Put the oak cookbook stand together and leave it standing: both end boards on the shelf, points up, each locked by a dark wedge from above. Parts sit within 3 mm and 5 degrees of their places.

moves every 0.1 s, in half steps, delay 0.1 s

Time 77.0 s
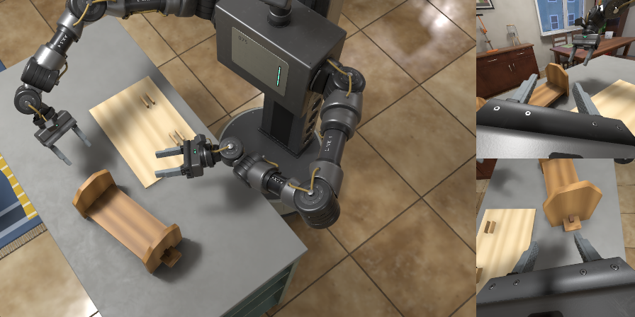C564 R383856425552575458438499422070e394789510 L443840409401511487492535593070e550809367

hold
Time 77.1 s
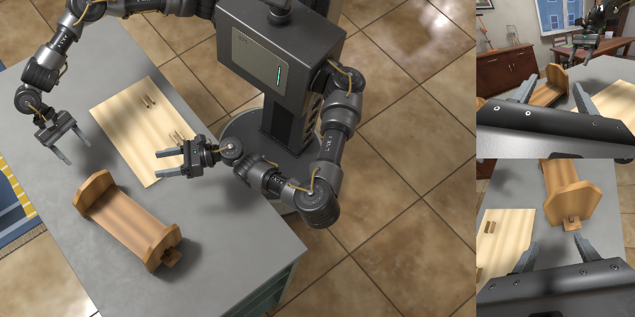C564 R383856425552575458438499422070e394789510 L443840409401511487492535593070e550809367

done
